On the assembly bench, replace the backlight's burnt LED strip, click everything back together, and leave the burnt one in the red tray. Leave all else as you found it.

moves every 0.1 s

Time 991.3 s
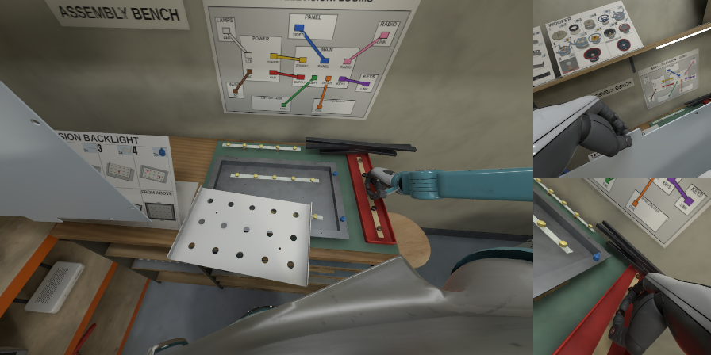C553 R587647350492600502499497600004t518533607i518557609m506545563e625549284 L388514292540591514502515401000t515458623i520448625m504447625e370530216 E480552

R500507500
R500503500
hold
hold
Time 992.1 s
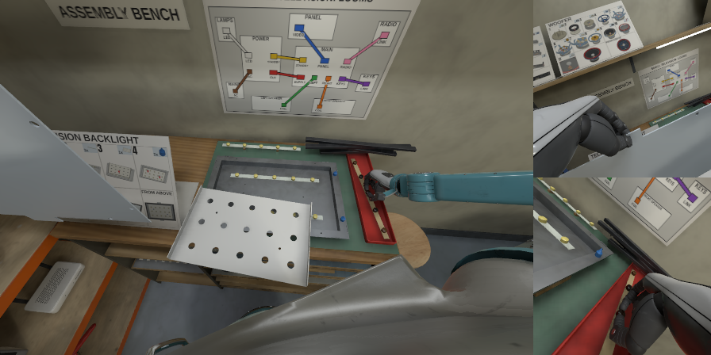C553 R587649350492600502498497600004t517533607i518558609m506545563e625551284 L388514292540591514502515401000t514458624i520448625m504447625e370530216 E480552

Rt500498500i499502500
Rt500497499i500502499
Rt500497500i500503499
Rt499494501i499507499m500499504
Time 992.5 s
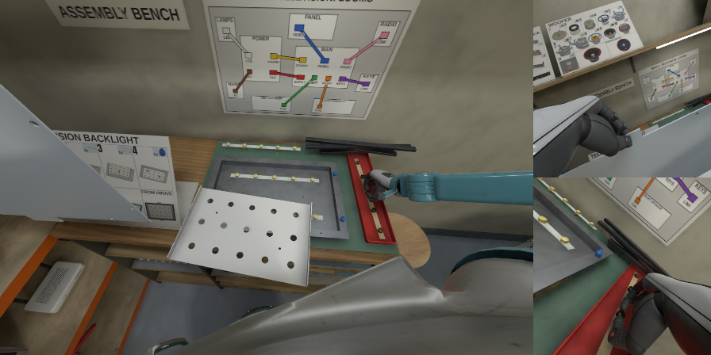C553 R587649350492600502498497600008t517530607i518560609m506545563e625551284 L388514292540591514502515401000t514458624i520448625m504447625e370530216 E480552

Rt500497500m500498507
Rt500500499i499504499m500498507
Ri500501499m500499507
R500492500
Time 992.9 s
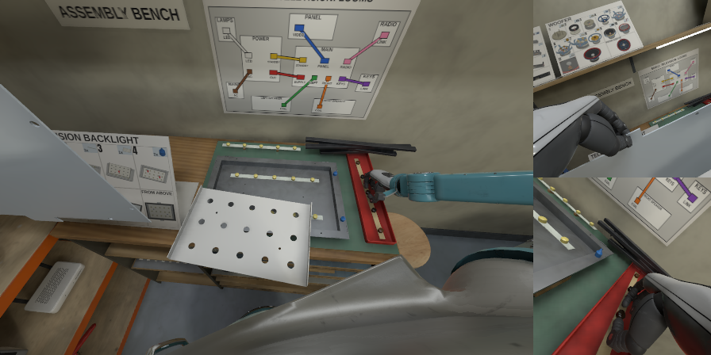C553 R587649350492600503498497600012t517528606i517566608m506543571e625551284 L388514292540591514502515401000t514458624i520448625m504447625e370530216 E480552

R500478500i500499500
R496464502m500501502
R489456506
R482460510501496499500
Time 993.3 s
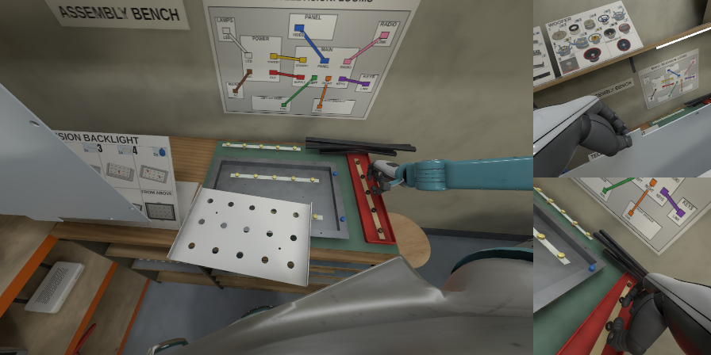C553 R585636351492600503499497600011t517528606i517566608m506544574e626540284 L388514292540591514502515401000t514458624i520448625m504447625e370530216 E480552

R476473513502489498500
R468485517502484498500
R459489522502482497500
R454490525503481497500
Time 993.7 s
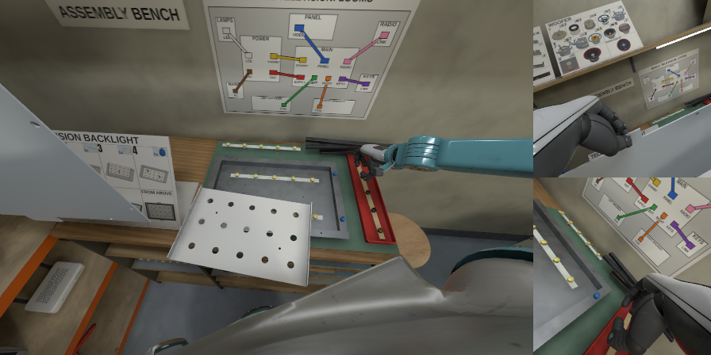C553 R572627358495600504479495598011t517528606i517566608m506544574e625546286 L388514292540591514502515401000t514458624i520448625m504447625e370530216 E480552

R452489526503480496500
R452489526503480496500
R452489526503481496500e473532526
R452489526504481497500
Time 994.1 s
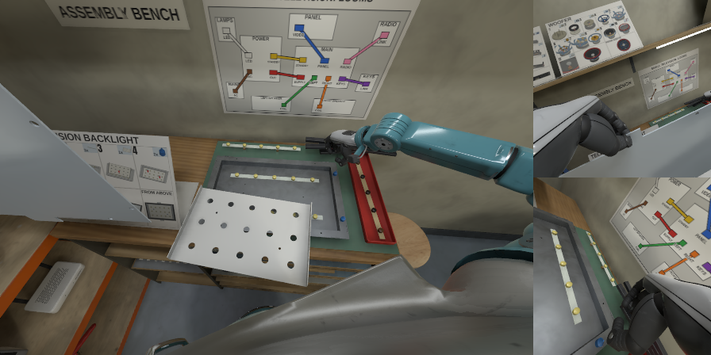C553 R552623368499600507452493588011t517528606i517566608m506544574e616563294 L388514292540591514502515401000t514458624i520448625m504447625e370530216 E480552

R452489526504481497500
R453490525503481497500
R453489526503481496500
R453489526503481496500
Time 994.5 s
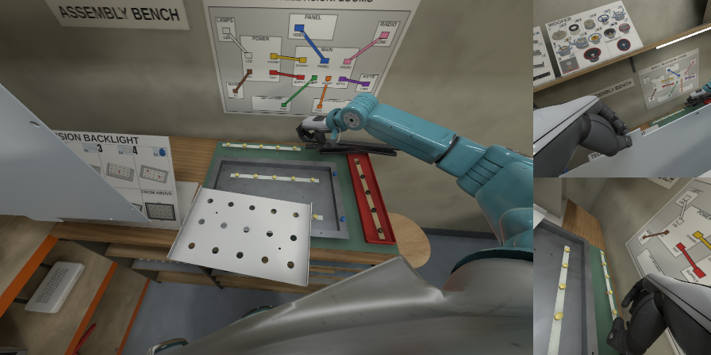C553 R531618379501599511430492571011t517528606i517566608m506544574e600571307 L388514292540591514502515401000t514458624i520448625m504447625e370530216 E480552

R452489526504481497500
R452489525504481497500
R453489525503481496500
R453489526503481496500
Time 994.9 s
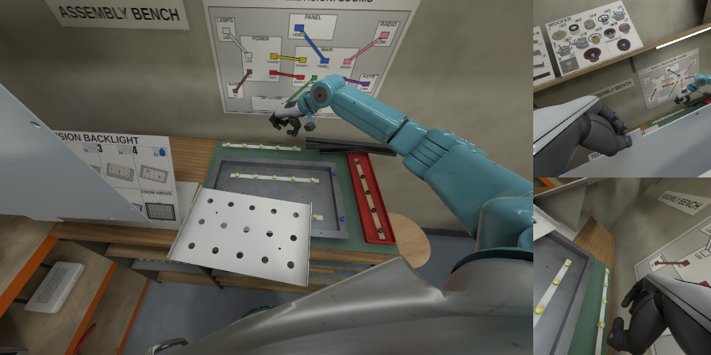C553 R513614388502599515414493551011t517528606i517566608m506544574e579570318 L388514292540591514502515401000t514458624i520448625m504447625e370530216 E480552

R453489526504481497500
R458490523504484497500
R468492518503487497500
R481495511502492498500
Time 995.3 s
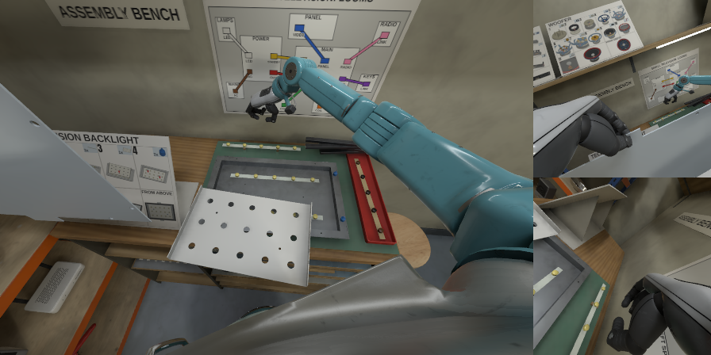C553 R493609399502598520403496526011t517528606i517566608m506544574e553562325 L388514292540591514502515401000t514458624i520448625m504447625e370530216 E480552

R492498505
hold
R501501501500500500500
hold
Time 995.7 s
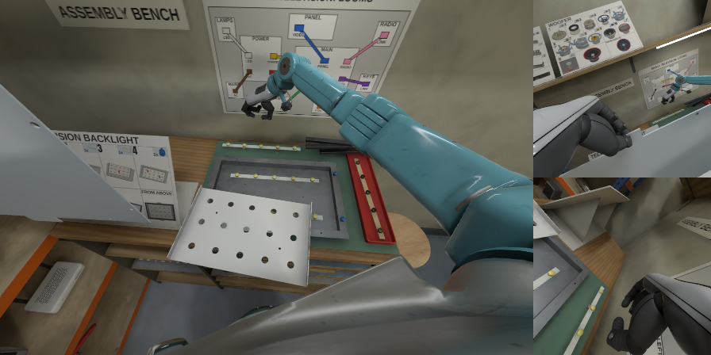C553 R491609400502598521403497523011t517528606i517566608m506544574e548559325 L388514292540591514502515401000t514458624i520448625m504447625e370530216 E480552

hold
R501500500
R501504500e502507500 L500503500e500504503
R501511500e501516500 L500510501e499514507
